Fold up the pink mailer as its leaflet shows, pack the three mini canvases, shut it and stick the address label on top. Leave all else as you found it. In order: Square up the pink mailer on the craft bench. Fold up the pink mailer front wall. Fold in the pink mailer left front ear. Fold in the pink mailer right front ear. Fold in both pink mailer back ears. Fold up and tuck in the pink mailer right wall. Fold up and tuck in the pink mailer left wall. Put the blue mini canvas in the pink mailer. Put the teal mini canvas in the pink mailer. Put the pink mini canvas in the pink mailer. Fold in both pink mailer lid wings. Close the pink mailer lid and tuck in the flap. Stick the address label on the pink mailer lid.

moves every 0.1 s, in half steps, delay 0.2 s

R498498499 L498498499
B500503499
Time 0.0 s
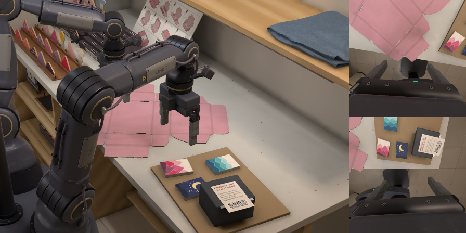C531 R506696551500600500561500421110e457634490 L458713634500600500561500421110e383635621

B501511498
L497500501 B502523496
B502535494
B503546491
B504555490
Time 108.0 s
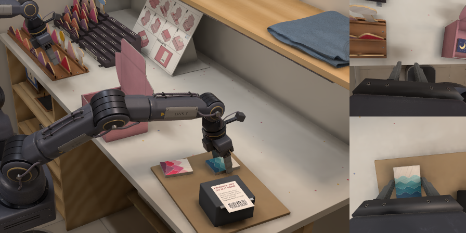C531 R544757601523597511542500409072e461684561 L391731728533594504547488412034e303664687

hold
R498498500500500500497
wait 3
R498482500
R492462500500496500500
R457438512500478498500
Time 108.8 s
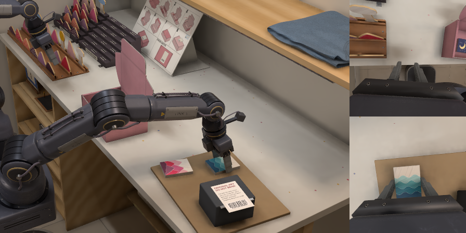C531 R544757601523597511542500409070e461684561 L391731728533594504547488412034e303664687

R414430523500460500500
R381444533500452500500e431440459
R364464538500448500500
R361478541500448500500
R354478544500448502500
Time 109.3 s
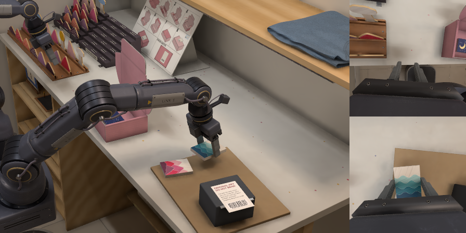C531 R529744606520596517562500422070e450674556 L391731728533594504547488412034e303664687

R357480542500448502500
R357480542500448502500
R359482543500448502500
R357482549500448502500
R371484563502448502500
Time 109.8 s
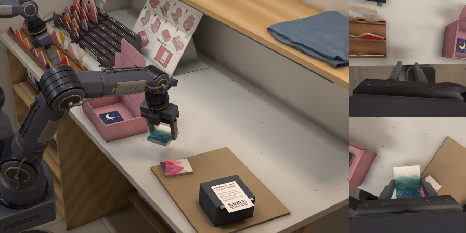C531 R489738618510597524593500462070e427660551 L391731728533594504547488412034e304663687

R382488586502448502500
R413498609500448500500e566520528
R435504628500448500500
R450508635502450502500
R454508634502452502500
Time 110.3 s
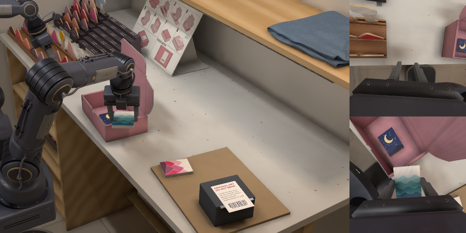C531 R460736639498597525600500508070e435662557 L390731728533594504547488412034e304663687

R461506621502456500500
R468504598500464498500
R481502553500480498500
R492500517
R500498498502500500500
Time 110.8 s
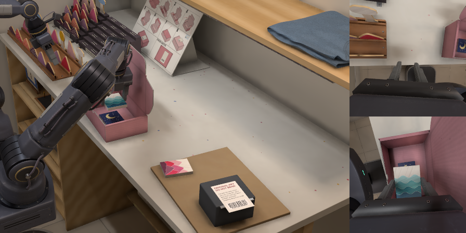C531 R450738670488597522589501545070e451672580 L391731728533594504547488412034e303663687

R500498498
R500504498
R503530496
R503558495
R503568495
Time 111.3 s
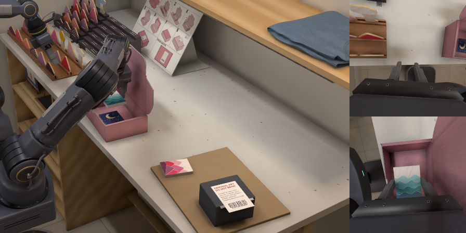C531 R450739671488597523589500545070e451672580 L390731728533594504547488412034e304663687

R501560494
R501546496
R498532498500500500515e514516503
R498520498
hold
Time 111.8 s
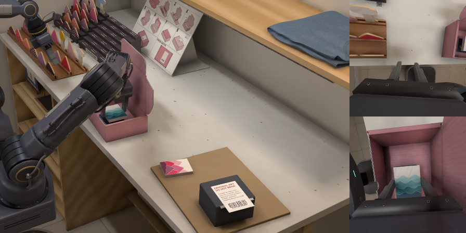C531 R451753670488597523589500545070e454675581 L391731728533594504547488412034e304663687

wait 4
R500498498
hold
R501498496
hold
hold
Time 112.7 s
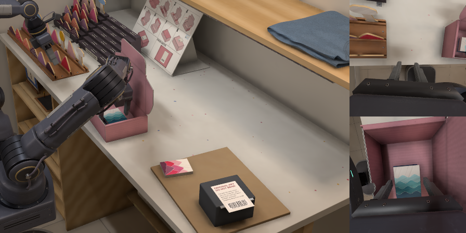C531 R451755670488597523589501545085e456677581 L391731728533594504547488412034e303664687

hold
R501438496
R503380484500500500504
R515372444498502498500
R533412400496506499512
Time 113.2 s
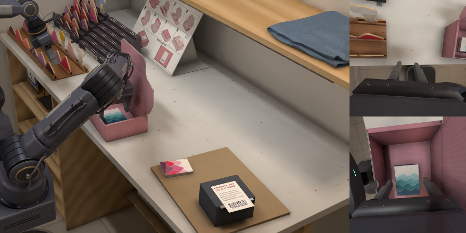C531 R452744669488597523589500545085e452673578 L391731728533594504547488412034e303664687

R545458368494510499500
R548488353492512498511
R549506349490512498500
R549508349491510496505
R552508347491510496500
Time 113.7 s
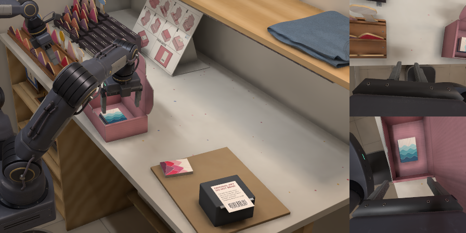C531 R461732641491598520592501539105e440665559 L391731728533594504547488412034e304664687

R553506350490512498500
R571508359490512498500
R593508382493510496500e510510482
R624510413493508496500e565534481
R637510448494506499500
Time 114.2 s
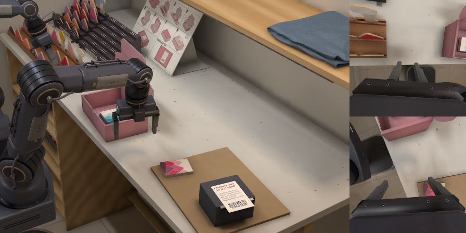C531 R480734601496599513596500529110e422659547 L390731728533594504547488412034e304663687

R626510473
R599508484
R557502493
hold
hold
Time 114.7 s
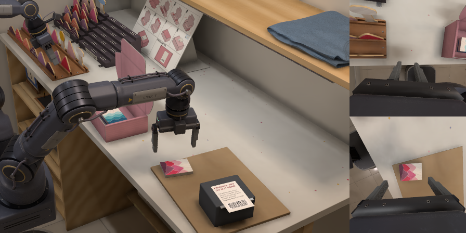C531 R507736593496599510596501527110e443671546 L391731728533594504547488412034e304663688

hold
R500500500
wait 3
R498498502
hold
hold
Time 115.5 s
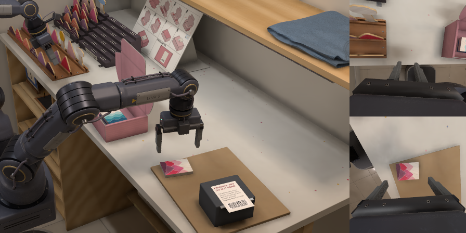C531 R507736593496599510596501527110e443671547 L391731728533594504547488412034e304663687

hold
R497528505500502498500
R494556511
R494570511
R496560507
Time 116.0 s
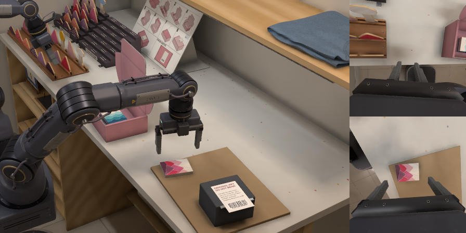C531 R507742595497599510597500526110e444672547 L391731728533594504547488412034e304663687

R497550505
R497540505
R497534504
R498528502500500500497
R498518500
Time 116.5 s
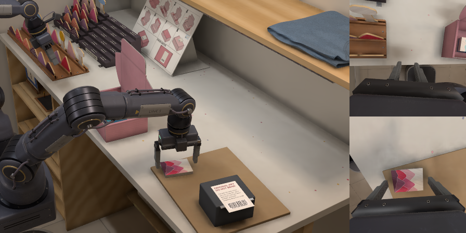C531 R507754596497599510597500526110e447674546 L391731728533594504547488412034e304663687

R498506500
R498498500500500498497
R498496500500500498497
hold
R498498500500500500497
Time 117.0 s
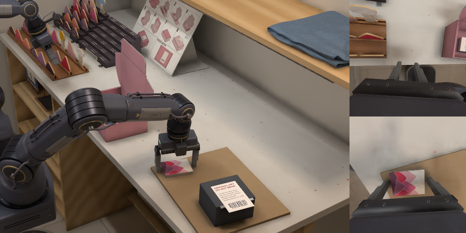C531 R506757597498599510597499526104e448675546 L391731728533594504547488412034e304663688

hold
R498500500500500500497
hold
R498498500500500500497
hold
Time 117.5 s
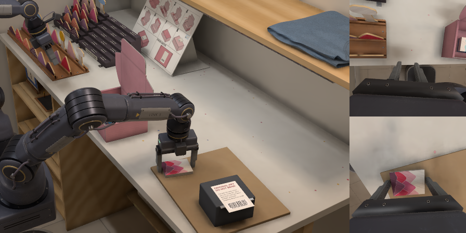C531 R506758597498599510597500526098e448675546 L391731728533594504547488412034e304663687

R498498500500500500497
hold
R498500500500500500497
hold
R498498500500500500497
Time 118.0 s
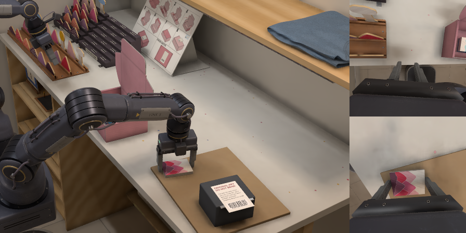C531 R506758597498599510597500526090e448675546 L391731728533594504547488412034e304663687

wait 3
R500482498
R498458500e491494496
R493418507500504500500
R483394515500510500500
R458412538500526500500
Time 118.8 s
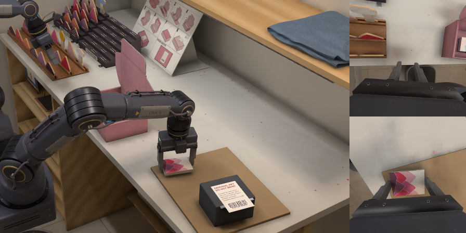C531 R506754597498599510597500526090e447674546 L391731728533594504547488412034e304663687

R433458560500542500500
R420488571500550500500
R419498575500552500500
R421502576500554500500
R424502581502554500500
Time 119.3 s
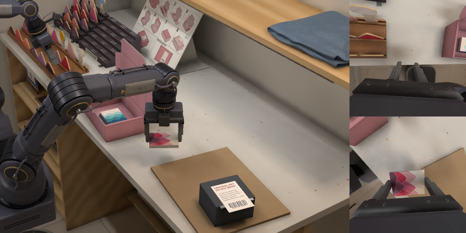C531 R492738610501599510600499495090e435664551 L391731728533594504547488412034e304663687

R430500582502552500500
R435500587500552500500
R438500592500554500500e525504546
R443500590502554500500
R443498590502554500500
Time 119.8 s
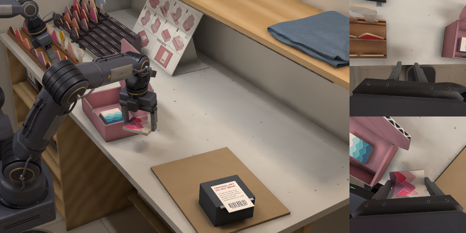C531 R474738632506599508586499449090e436662561 L391731728533594504547488412034e304663687

R440498592502552500500
R442498594502552500500
R440498596502550500500
R445498589500532500500
R449498579
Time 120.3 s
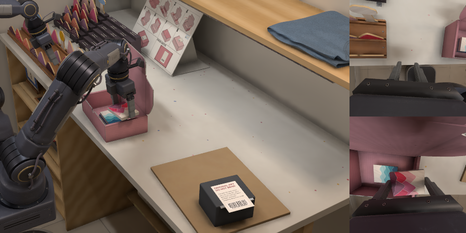C531 R459738656509599505554499416090e441664580 L391731728533594504547488412034e304663687

R470500547
R489500516502500500500e507508514
hold
R501498496
R498502498
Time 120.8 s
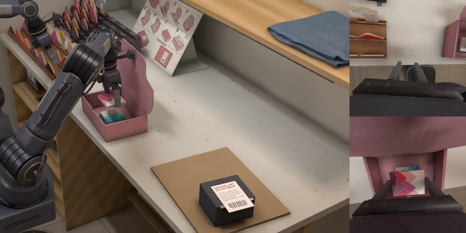C531 R451739670510599504545499411090e442666590 L390731728533594504547488412034e303663687

R496526501
R495550505
R495554505500502500500
R498546502
R498536500
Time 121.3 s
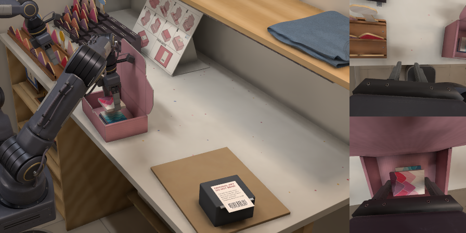C531 R451745671509599504545500411090e443668593 L390731728533594504547488412034e304663687

R498526498500500500515
R498514498
hold
hold
hold
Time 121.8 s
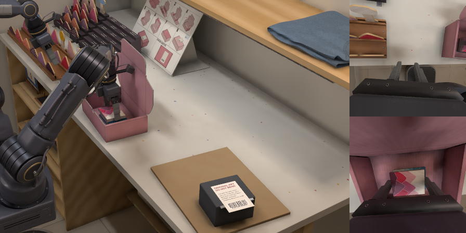C531 R450753671510599504545499410090e444669595 L390731728533594504547488412034e304663687

hold
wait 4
R501500496
hold
hold
hold
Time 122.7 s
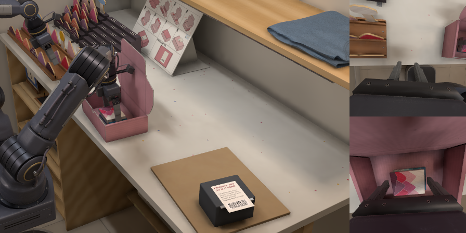C531 R450753671510599504545499410105e444669594 L390731728533594504547488412034e304663687

R499444496 L498498498500500500504
R500392488502500500497 L498498498500500500505
R500370461502496498500e472466439 L498498498
R500390429500490498500 L500498498502500500507
R504418399501486496500
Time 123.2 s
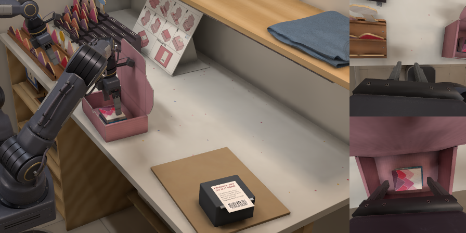C531 R451743670510599505545500410105e442666591 L390731728533594504547487412034e303663687

R504440380503484496500
R504450372503484496497
R504452370501484496500 L498498498500500500503
R504454370501484496497
R503456376501486496500
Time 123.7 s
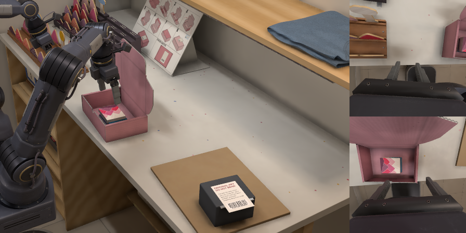C531 R452720642512599509556500417099e422656559 L391731728533594505547488412044e304663687

R501472423500492498497
R501488467
R501500496500500500497
R500500500500500500500
R500500498500500500497
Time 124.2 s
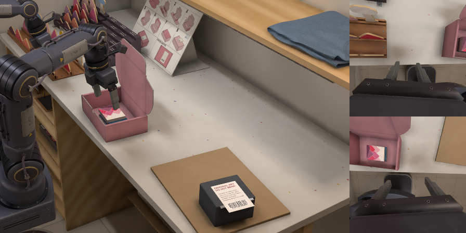C531 R452713622514598511563500422090e405655548 L390731728533594505547488412044e304663687

R500500498
R500500498500500500497
R498500500
R498500500500500500497
hold
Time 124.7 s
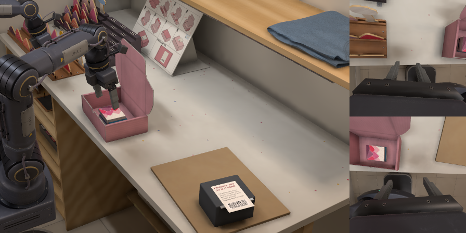C531 R452713622514598511563500422084e405655548 L390731728533594505547488412044e304663687

R498500500500500500497
hold
R500500500500500500497
hold
R500498498500500500497
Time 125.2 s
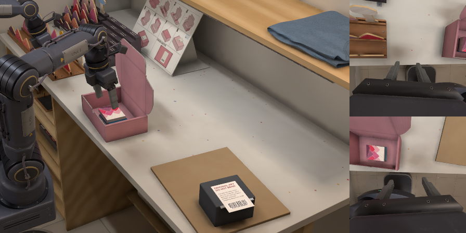C531 R452714622514598511563500422075e405655548 L390731728533594505547488412044e304663687

R498498498
R498500498500500500497
hold
R500500500500500500497 B495506495
B487516484
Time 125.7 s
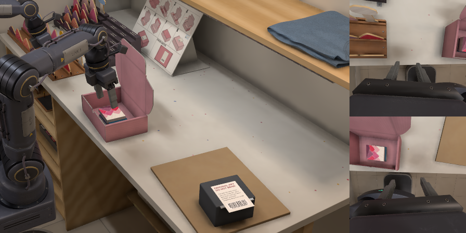C531 R452714622514598511563500422069e405655548 L390731728533594505547488412044e304663687

R494496499500500500497 B479527474
B476530471
R496498501500500498497 B480524477
B490512488
R504502497500500500497 L504500497500500500500
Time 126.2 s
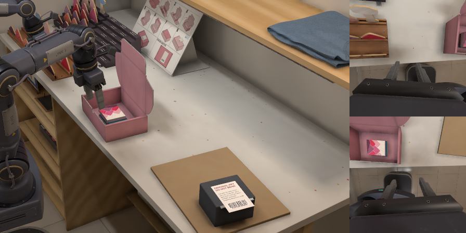C531 R440713620514598510557500418060e386655549 L386731730533594502540488409044e296663696

R506502497500500502500
R502500498500500502497
hold
R498498500500500500497 L498498500
hold
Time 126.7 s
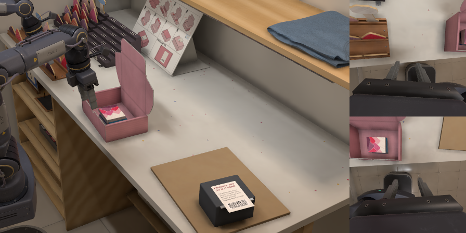C531 R439714620514599509556500417054e386655550 L386731730533594502539488409044e296663697

R500500498500500500497
hold
R498500498500500500497
hold
L500498500
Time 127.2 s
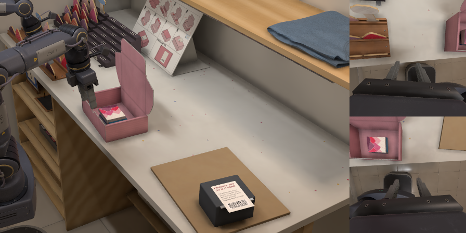C531 R439714620514599509556500417045e386655550 L386731730533594502539488409044e296663697

L504492500502504500500
L509482505508508503500e515490494
L517470508512514503500e528482487
L527458509515520506500e540476483
L539450507519526508500e552474484
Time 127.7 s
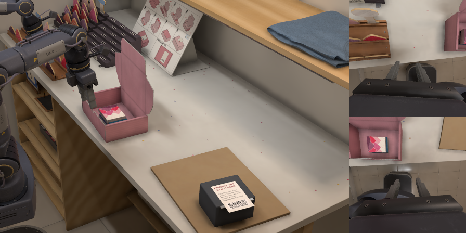C531 R438714620514599509556500417045e386655550 L387729731533594503537490408044e297663697

L552448502521534511500e566472486
L565450498518540514500e580474491
L576456491516546514500
L587464482512552514500e596486503
R500498498 L596476475508558515500e603494514
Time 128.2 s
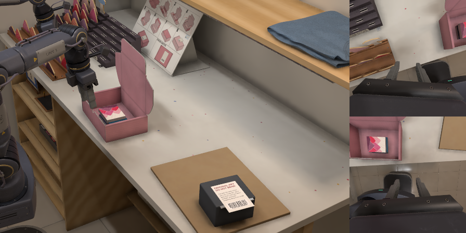C531 R438714620514599509556500417045e386655550 L400716732525596510508509401044e317655693

L600494474500560514500e605506529
L598506469493562509500e600518538
L594514469487562505500e597528546
L584518474482560500500e586538553
L575520479476556495500e576546559
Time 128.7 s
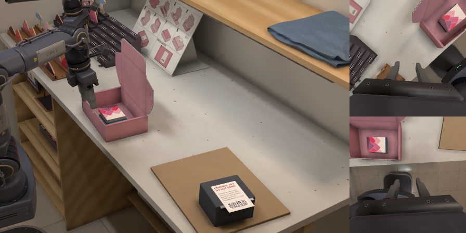C531 R439714620514599509556500417045e386655550 L423713726518598502460510409044e338656698

L562522487475550493500e563552562
L551520494473544489500e553556561
R498500500 L538516501474536485500e538556555
L530512506476530483500e529552548
L521510509480524485500e521546541
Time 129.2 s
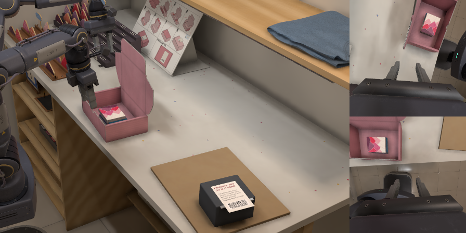C531 R439714620514599509556500417045e386654550 L441719722516595474422496438044e358668713

L513506510483516488500e514534532
L507502507489510491500e508524521
L504500502
hold
hold
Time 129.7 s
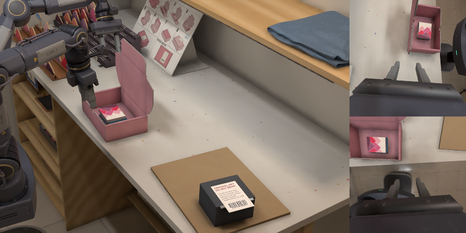C531 R439714620514599509556500417045e386655550 L447721724520587454411497455044e363679723

L498500500
hold
R512498499500490500500
R538498499500470500500
R563500499500452500500
R573500499500444502500
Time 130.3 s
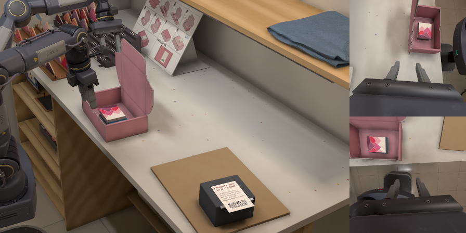C531 R439713620514599510558500419045e386655550 L447721724520587455411497455044e363679722

R573498499500444502500
R571498498500444500500
R571500498500446500500
R572500501500444500500
R570498502500446500500
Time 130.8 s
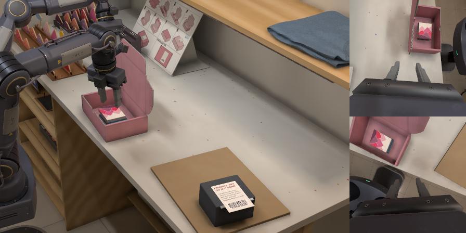C531 R457713620507599514588501453045e399656554 L447721724520587455411497455044e363679722

R568498506500446500500
R567500512500444500500
R566504522500444500500
R559504531500446500500
R553504543500446500500
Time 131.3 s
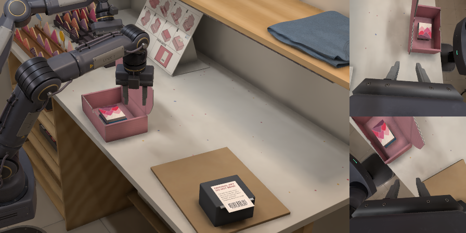C531 R476713621498599516600502501045e418663561 L447721724520587455411497455044e362679722

R546506552500452500500
R537508561500468500500
R526508555500482498500
R511504529
hold
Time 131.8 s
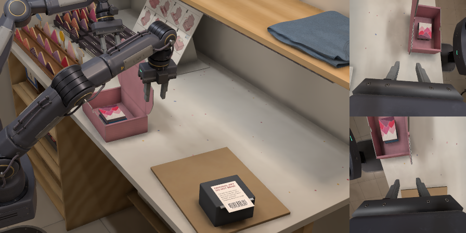C531 R490715635490599513590503544045e438676579 L447721724520587455411497455044e362679722

hold
hold
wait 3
R498498498
R500496498
hold
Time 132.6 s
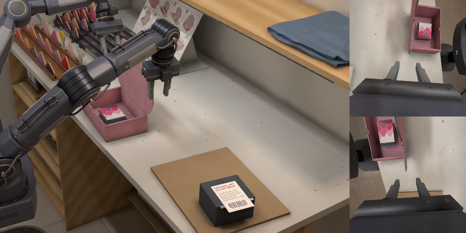C531 R491716637491599513589502545045e438676580 L447721724520587455411497455044e362679722

hold
hold
R486500516500500500496 L507498479500500498496
R474500535 L515498457
R468500545502500498500 L518496448500502496500
R471500543 L518496452
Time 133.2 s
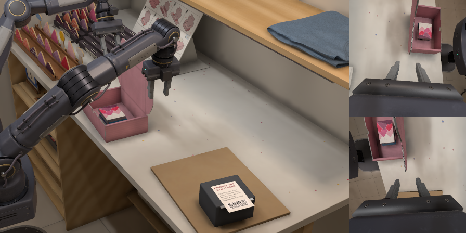C531 R490716639491599513589502545045e438676582 L448721722521587455411498455044e362678721

R481498526502500498496 L511498471500500498496
L504498486500500498500
R498500498500500500496 L498500498500500498496
R498498498
R498498498500500500496 L498500500500500500496
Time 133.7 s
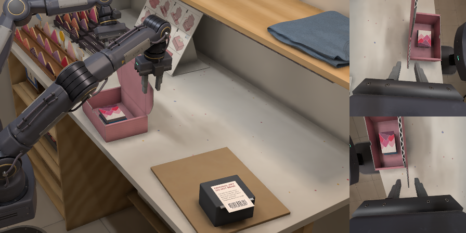C531 R485716646492599514589501545037e437675583 L452721714522586455411499455036e363676720

L498498500
R498500498500500500496 L498498500500500500496
hold
R498500500500500500496 L498498498500500500496
R498498500
